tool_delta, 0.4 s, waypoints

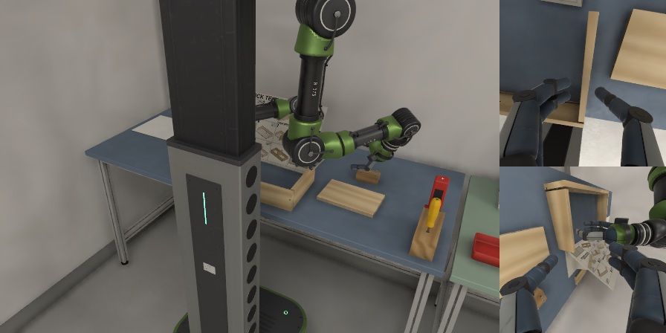R 352 683 1250, -72 47 50, -44 -88 20, 75, tips 0 -46 145, 12 46 147, -12 46 147. L 209 771 1342, -9 99 4, 87 10 -48, 36, tips 0 27 145, 12 -26 146, -12 -26 146. Base. Camera 905, 0 50 86, 100 1 0

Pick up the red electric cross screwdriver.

R515479390543498490477t500515498i500487499m500487499 L500500500500500500499t500501500i500500500m500500500 B500500500
